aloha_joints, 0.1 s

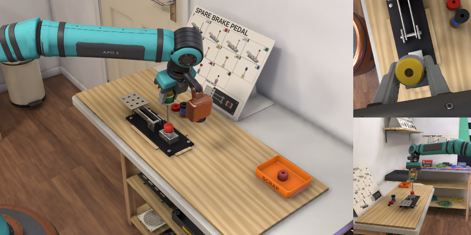R joints 53 10 86 21 97 58, 514 -479 177, 15 39 -91, 93 -37 0, 35. Camera -416 -1116 887, 69 45 -57, 54 -84 -1
[0.934, 0.180, 1.497, 0.368, 1.695, 1.016, 0.31]

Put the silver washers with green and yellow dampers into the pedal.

[0.933, 0.182, 1.506, 0.368, 1.686, 1.013, 0.00]
